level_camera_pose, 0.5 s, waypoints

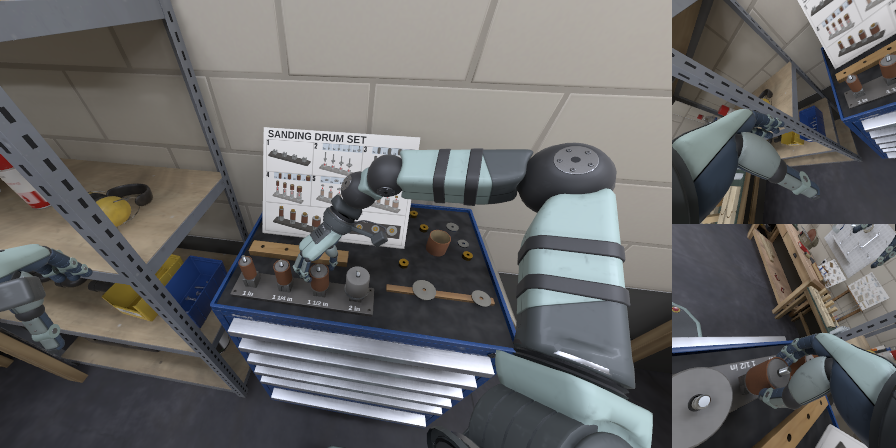R -37 455 335, 0 100 -2, -90 -1 -44, 43, tips 13 10 105, 20 65 105, 5 66 105, -8 36 46. L -318 276 155, 0 100 1, 39 1 -92, 81, tips 13 10 103, 18 -89 104, 3 -89 105, -11 -90 102. Base. Camera 548, 0 68 73, 100 0 0
R491614334500600498410499456043t500500500i500500500m500500500r500500500 L421569289500600501539501408081t500500500i500500500m500500500r500500500 B500500500

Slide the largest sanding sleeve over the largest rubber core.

R504600340501600499409500459067t500489500i500513500m500513500r500498509 L420569289
